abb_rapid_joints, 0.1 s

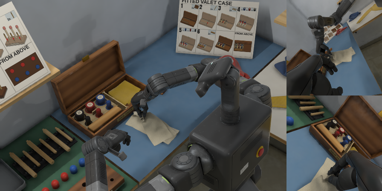R joints 79 22 -71 107 50 -94 64, 479 -8 98, -11 -3 -99, 97 22 -12, 0, tips 15 36 125, 24 48 125, 7 49 125, -10 43 56, -22 42 51. L joints 80 82 -71 123 124 -53 -46, 370 219 151, 7 -25 -97, -25 93 -26, 40, tips 15 -19 124, 23 -74 125, 6 -74 125, -10 -40 66, -22 -39 60. Torso joints 230. Base. Camera -484 926 1496, 51 -51 -69, -73 -68 -5
T_ROB_R: MoveAbsJ [79.3,21.7,-71.2,107.4,50.3,-93.9,63.7], vmax, fine, tool0;
T_ROB_R: g_MoveTo 0.0;
T_ROB_R: Set_thumb [14.7,35.8,124.8];
T_ROB_R: Set_index [23.7,48.0,125.0];
T_ROB_R: Set_middle [7.0,49.1,125.2];
T_ROB_R: Set_ring [-10.2,42.9,55.7];
T_ROB_R: Set_little [-21.9,41.7,50.9];
T_ROB_L: MoveAbsJ [79.8,82.4,-71.1,122.7,124.3,-53.0,-46.0], vmax, fine, tool0;
T_ROB_L: g_MoveTo 40.3;
T_ROB_L: Set_thumb [15.3,-19.0,124.4];
T_ROB_L: Set_index [23.3,-74.4,124.8];
T_ROB_L: Set_middle [6.5,-74.3,124.9];
T_ROB_L: Set_ring [-9.9,-40.4,65.9];
T_ROB_L: Set_little [-21.5,-38.9,59.9];
Set_torso [230.0];
Set_base [0.0,0.0,0.0];

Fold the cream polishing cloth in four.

T_ROB_R: MoveAbsJ [79.7,22.0,-70.5,107.1,51.8,-94.6,63.2], vmax, fine, tool0;
T_ROB_R: Set_thumb [18.8,66.3,111.2];
T_ROB_R: Set_index [18.8,34.1,118.4];
T_ROB_R: Set_middle [4.6,36.0,117.5];
T_ROB_R: Set_ring [-10.4,43.1,55.6];
T_ROB_R: Set_little [-21.4,41.6,50.9];
T_ROB_L: g_MoveTo 40.7;
T_ROB_L: Set_thumb [15.3,-18.9,124.4];
T_ROB_L: Set_index [23.9,-74.0,125.1];
T_ROB_L: Set_middle [5.7,-74.7,124.9];
T_ROB_L: Set_ring [-9.9,-40.5,66.1];
T_ROB_L: Set_little [-21.3,-38.9,60.0];
Set_base [-0.1,0.0,0.0];
